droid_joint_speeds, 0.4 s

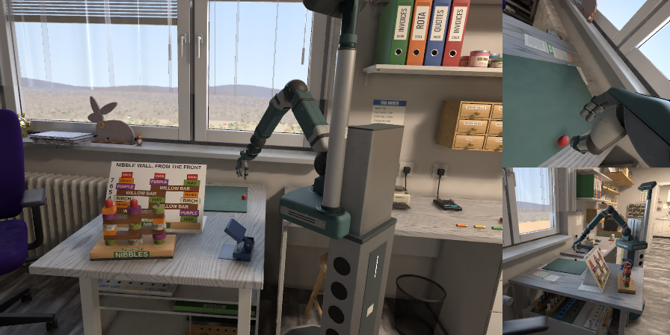R joints 13 36 103 5 0, 653 -124 903, 0 0 -100, 97 -23 0, 39, tips 15 20 125, 24 74 126, 6 73 125. Torso joints 613. Base. Camera -547 1021 1341, 69 -69 -23, -70 -71 4

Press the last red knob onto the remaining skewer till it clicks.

[0.08, 0.41, -0.15, -0.26, 0.00, 0.60, 0.000, 0.000, 0.000, 0.000, 0.000, 0.000, 0.000, 0.000, 0.000, 0.000, 0.000, 0.000, 0.000]
